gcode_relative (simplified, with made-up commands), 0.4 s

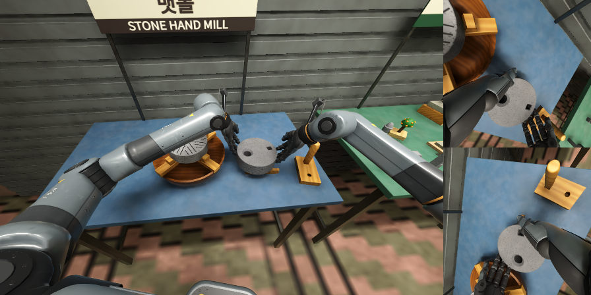R 601 -95 965, 28 91 -31, 20 -38 -90, 28, tips 58 103 74, 33 140 100, 6 155 98, -22 147 94. L 613 -35 961, 7 -95 -30, -28 -31 91, 29, tips 58 -103 74, 33 -143 97, 6 -155 99, -22 -148 92. Base. Camera 134 11 1375, 69 10 -71, 14 -99 0

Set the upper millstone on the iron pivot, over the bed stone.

T1 G91 G1 X-1.6 Y15.3 Z39.5 A0.1 B0.3 C-1.2 S13.6
T1 M100 (index) 0.1 3.0 -2.7
T1 M100 (middle) 0.0 -3.1 1.3
T1 M100 (ring) 0.0 -2.2 1.3
T2 G91 G1 X-0.1 Y21.9 Z39.4 A0.1 B0.4 C-1.4 S11.3
T2 M100 (index) 0.0 2.6 2.5
T2 M100 (middle) 0.0 2.0 1.3
T2 M100 (ring) 0.2 2.8 2.3
